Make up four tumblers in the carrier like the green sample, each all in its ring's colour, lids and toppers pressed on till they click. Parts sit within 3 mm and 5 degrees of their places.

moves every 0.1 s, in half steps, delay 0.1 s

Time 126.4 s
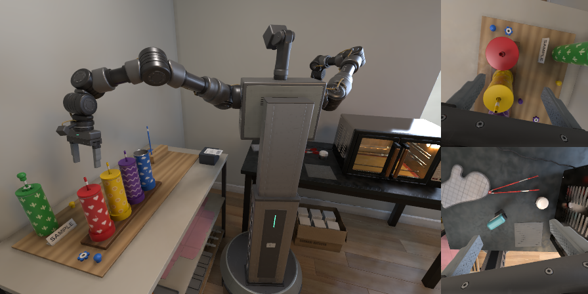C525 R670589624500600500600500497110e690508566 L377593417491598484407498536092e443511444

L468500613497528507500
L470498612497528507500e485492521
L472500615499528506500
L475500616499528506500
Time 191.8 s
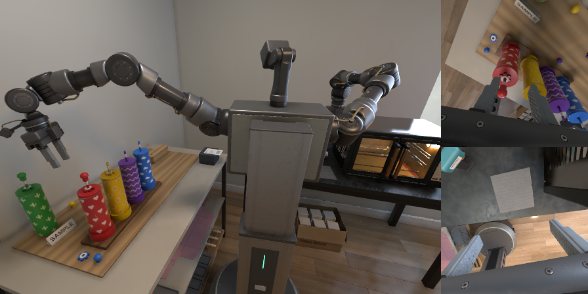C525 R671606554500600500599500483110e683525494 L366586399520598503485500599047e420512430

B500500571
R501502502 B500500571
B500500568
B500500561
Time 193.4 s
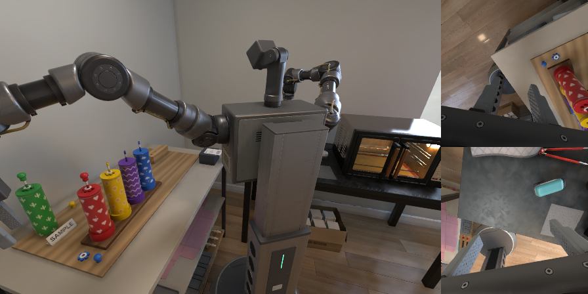C525 R614606590500600500597500524110e648525540 L393586328517598511447500585047e431512378

L459528566498512508500
L450534585498516508500
L443538593499518510500
L442538594499518510500
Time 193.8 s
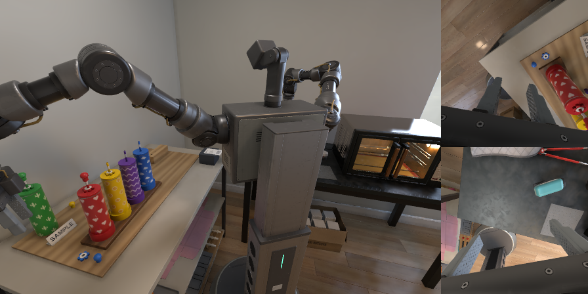C525 R614606590500600500597500524110e648525540 L384592343513599508456498590042e432508380

L442540594499518513500
L442540594499518513500
L442538594499518513500
L442538594499518510500
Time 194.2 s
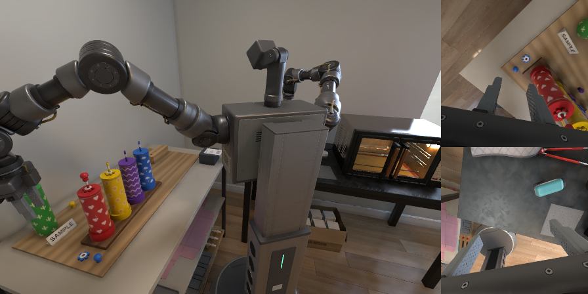C525 R614606590500600500597500524110e648525540 L372600362506600506468496595042e430507383

L442540594499518510500
L442540594499518510500
L443538593499518513500
L442538594499518513500
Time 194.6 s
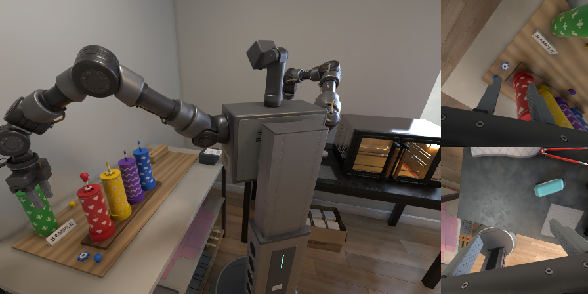C525 R613606590500600500597500524110e648525540 L360608382499600504481496598042e423510388

L443538596498518511500
L443538596499518510500
L443540596500520512500
L442540594499518513500
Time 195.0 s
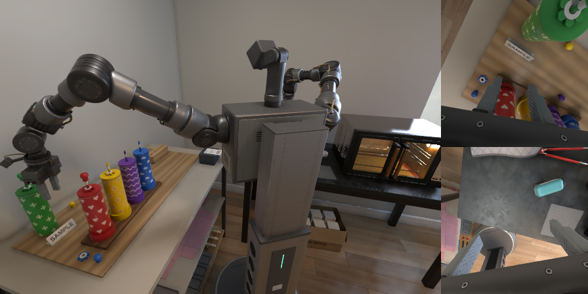C525 R614606590500600500597500524110e648525540 L348616402492600504494496600042e415516396

L442540592499518513500
L443542593499518510500
L446548590499518510500
L448558586499516510500
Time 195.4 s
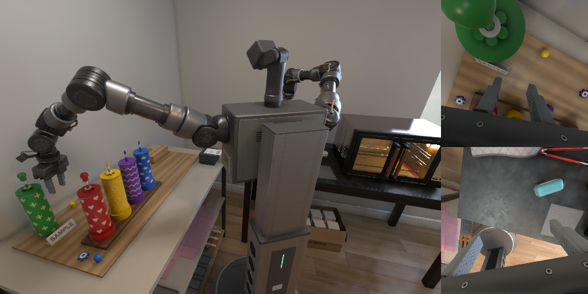C525 R614606590500600500597500524110e648525540 L336625421485599504508497600042e405524406

L452572581499516510500
L455582574499514510500
L462590563498512508500
L469590551500510507500
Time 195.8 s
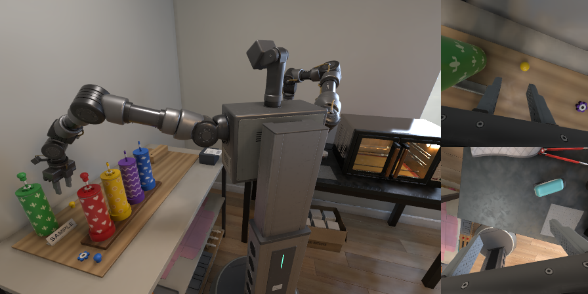C525 R614606590500600500597500524110e648525540 L327640437480598505518499598042e397538417

L476576537499508506500
L485552524500504504500
L493526512
hold
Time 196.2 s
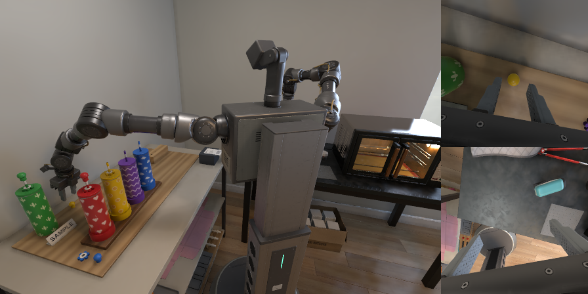C525 R613606591500600500597500524110e648525540 L322654444477597505523500597042e392554423

hold
hold
L500500500
L500512500
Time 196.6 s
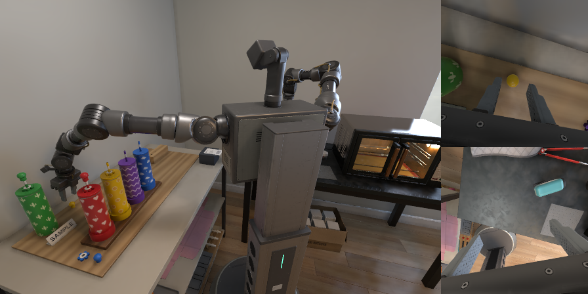C525 R614606590500600500597500524110e648525540 L322654444477597506523500597042e392555423

L500530500
L499546498498502501500
L499552498
L499546498
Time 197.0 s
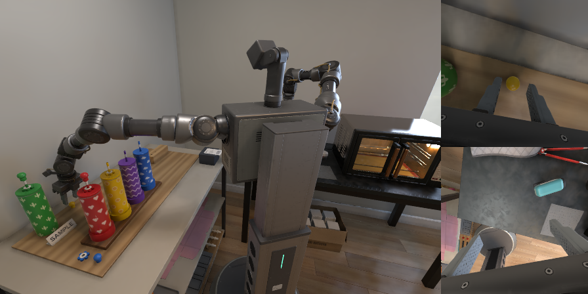C525 R614606590500600500597500524110e648525540 L322661444476597505524500597042e391559423

L499528498
L502514499
hold
hold
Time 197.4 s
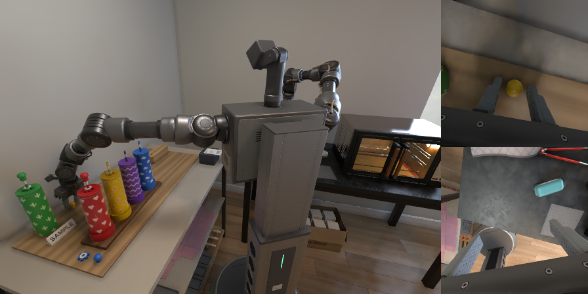C525 R613606590500600500597500524110e648525540 L322667444476597505524501597042e391564425

hold
L499500498500500500474
hold
L500500500
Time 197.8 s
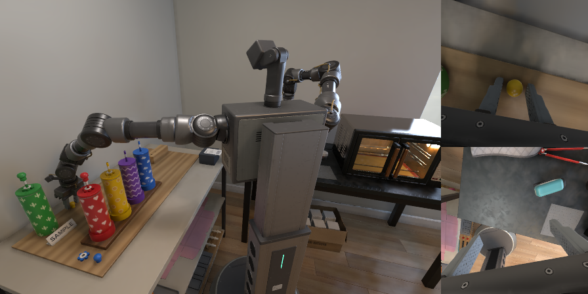C525 R613606590500600500597500524110e648525540 L322667443476597505524501597030e391564425

hold
hold
hold
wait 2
L500478500
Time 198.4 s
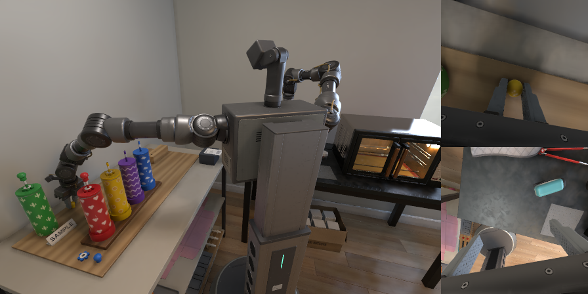C525 R614606590500600500597500524110e648525540 L322667444476597505524501597024e391564425

L503456501
L514450507
L526454507e508444483
L531456508e509440487
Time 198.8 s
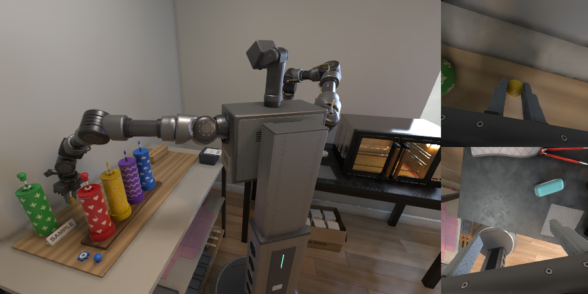C525 R613606590500600500597500524110e648525540 L324659445476597506524500597024e391560422

L545446514
L563436521
L577426520
L582422514
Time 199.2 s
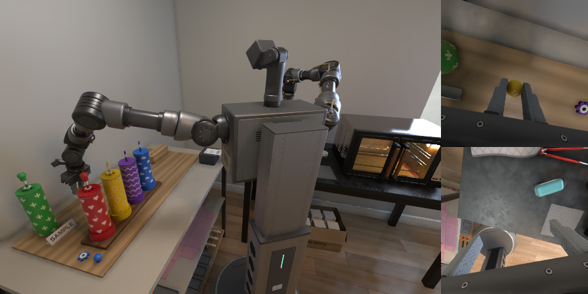C525 R613606590500600500597500524110e648525540 L334648448476597505524501597024e394544419

L582418509
L580420503
L578418495
L576418489
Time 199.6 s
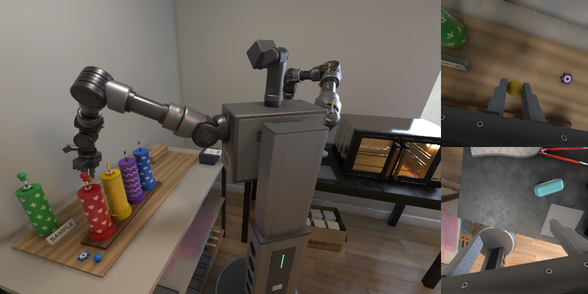C525 R614606590500600500597500524110e648525540 L351631449475597505523501597024e402525415

L577416486
L577416484
L575416480
L573418477e573444451
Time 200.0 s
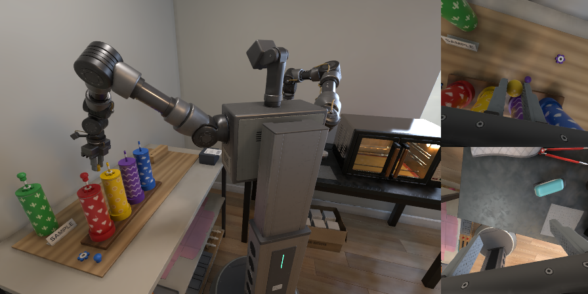C525 R614606590500600500597500524110e648525540 L366614445476597505523500597024e415508408

L569418467e572468423
L565420456e567492405
L563428446e564510397
L563438438e560524397
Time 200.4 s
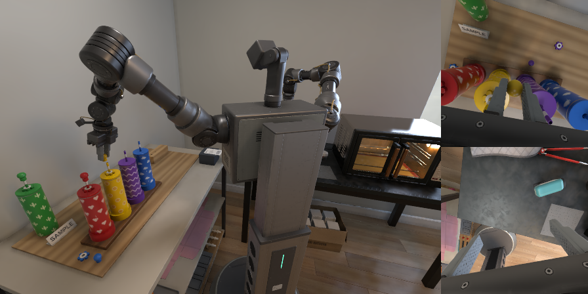C525 R614606591500600500597500524110e648525540 L380598438476597506523500597024e430501393

L555458445e546532413
L542478459e533530436
L524492478e517518468
L507498493
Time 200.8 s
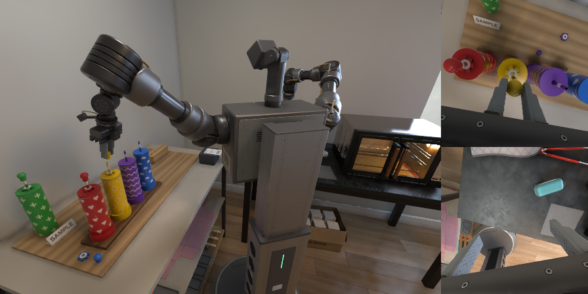C525 R614606590500600500597500524110e648525540 L391591427476597506523500597024e441507375

hold
hold
hold
hold
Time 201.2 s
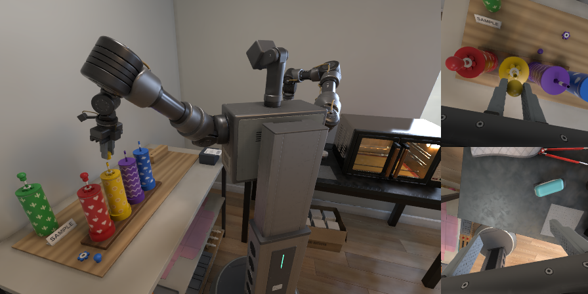C525 R613606591500600500597500524110e648525540 L391591427476597505524501597024e441507373

L488504503e482518497
L478512507e465534494
L481518507e464538492
L489518502e476530492
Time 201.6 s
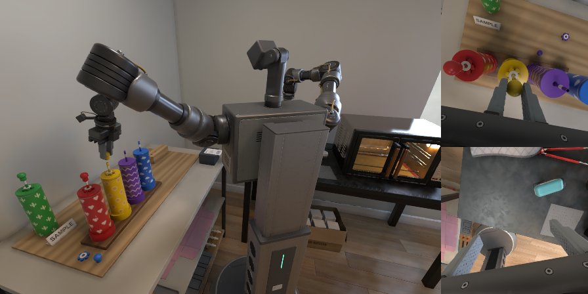C525 R614606590500600500597500524110e648525540 L389592428476597506524500597024e438511373

L497514499e483524492
L502512499e486522493
L503510501e488518493
L501512502
